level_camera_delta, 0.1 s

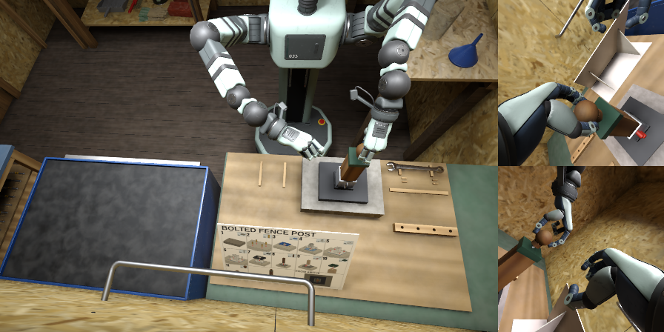R 116 749 338, 50 79 -36, 65 -61 -45, 20, tips 14 17 90, 14 62 92, 5 36 62, -8 34 56. L 265 769 358, 0 100 0, 25 0 97, 36, tips 13 -13 105, 20 -62 105, 6 -62 105, -8 -36 46. Base. Camera 1136, -8 92 39, 100 9 0

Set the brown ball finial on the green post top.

R500500500500500500499t500500500m500500500r500500499 L500505500500500500485t501482497i499509498m500508498r500500500 B500500500
